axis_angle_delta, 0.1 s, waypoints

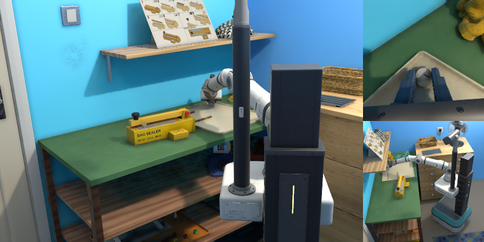R 918 344 32, 83 5 -55, 6 -100 -1, 24. Base. Camera -1305 112 624, 94 17 -30, 17 -98 -5

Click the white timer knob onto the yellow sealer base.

position: -3.6 -0.5 3.2; rotation: -0.57 0.27 0.77 0.8; gripper: 0.0
base: 0.0 0.0 0.0
